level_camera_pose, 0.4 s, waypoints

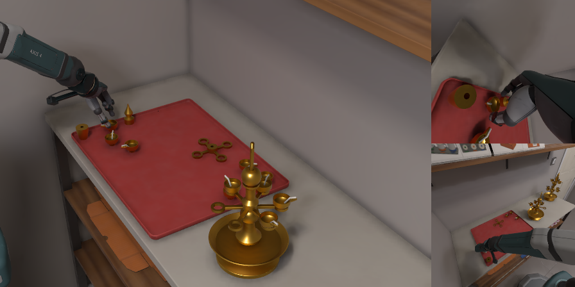R -291 885 1471, 36 93 -1, 4 0 100, 28, tips 15 17 124, 15 77 125, 6 43 74. Base. Camera 930, 0 55 83, 100 0 0
R427721618536593499504500600028t500500500i500500500m500500500 B500500500

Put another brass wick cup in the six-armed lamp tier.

R427725618536593499504500600028i500499500
